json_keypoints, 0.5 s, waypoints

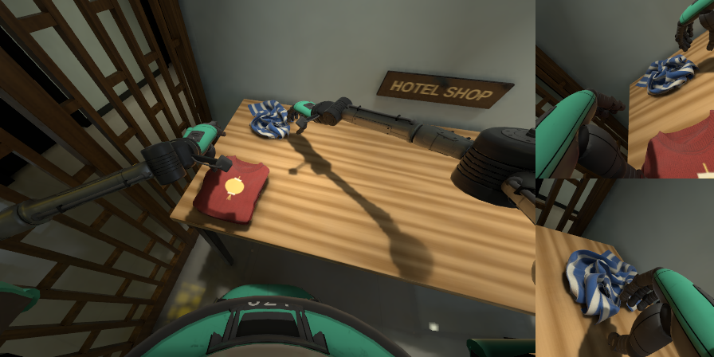R 702 -105 886, 30 16 -94, 83 44 34, 46, tips 14 16 124, 21 77 125, 4 77 125, -13 78 121, -27 79 110. L 505 150 944, 41 -5 -91, -90 13 -41, 96, tips 16 12 123, 21 -102 125, 4 -106 126, -13 -107 122, -28 -104 102. Base. Head 0 48. Camera 117 0 1322, 60 0 -80, 0 -100 0
{"right": {"points": [666.3, -123.6, 999.0, 674.4, -119.0, 874.9, 729.4, -90.0, 897.2], "thumb": [14.4, 16.3, 124.3], "index": [21.0, 77.4, 124.9], "middle": [3.9, 77.2, 125.1], "ring": [-12.7, 77.9, 121.4], "little": [-27.4, 79.4, 109.6]}, "left": {"points": [456.2, 155.4, 1053.2, 453.1, 157.1, 920.0, 557.7, 142.0, 967.9], "thumb": [15.7, 12.0, 123.0], "index": [21.1, -102.3, 125.3], "middle": [4.5, -106.4, 125.6], "ring": [-12.8, -107.2, 121.5], "little": [-27.8, -104.1, 102.3]}, "base": [0.0, 0.0, 0.000], "head": [0.001, 0.839]}

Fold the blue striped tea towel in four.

{"right": {"points": [678.6, -117.5, 987.0, 690.8, -113.1, 864.4, 736.2, -84.9, 883.0], "thumb": [15.2, 20.3, 124.3], "index": [21.0, 73.9, 124.9], "middle": [3.9, 72.2, 125.1], "ring": [-12.7, 72.9, 121.4], "little": [-27.4, 75.3, 109.6]}, "left": {"points": [456.1, 155.3, 1053.2, 453.0, 157.0, 920.0, 557.6, 142.0, 967.9], "thumb": [15.5, 12.1, 123.0], "index": [20.9, -105.4, 124.6], "middle": [4.4, -106.2, 125.6], "ring": [-12.1, -107.4, 121.1], "little": [-27.8, -104.3, 102.6]}}
